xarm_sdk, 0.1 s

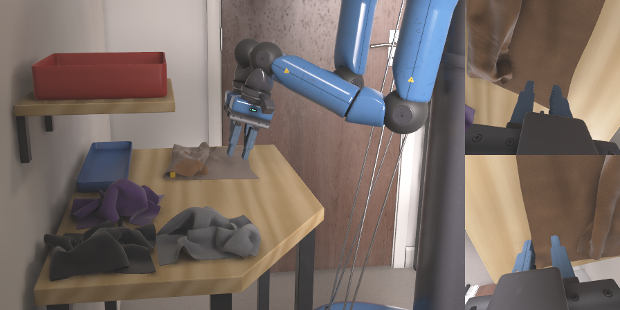R 423 -110 37, 10 0 -99, 99 0 10, 26. L 452 59 49, 29 -1 -96, -96 1 -29, 25. Base. Camera 638 1354 402, -13 -96 -27, -99 13 0
right.set_servo_cartesian([423.0, -110.1, 36.8, 174.1, 0.0, 89.9])
right.set_gripper_position(235)
left.set_servo_cartesian([451.9, 58.8, 49.2, -163.4, -0.2, -90.4])
left.set_gripper_position(230)
base.move(0.0, 0.0, 0.0)

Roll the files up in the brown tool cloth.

right.set_servo_cartesian([423.1, -109.7, 37.2, 174.1, 0.0, 89.9])
left.set_servo_cartesian([439.1, 64.7, 41.2, -170.4, 0.2, -90.4])
base.move(0.1, 0.0, 0.0)
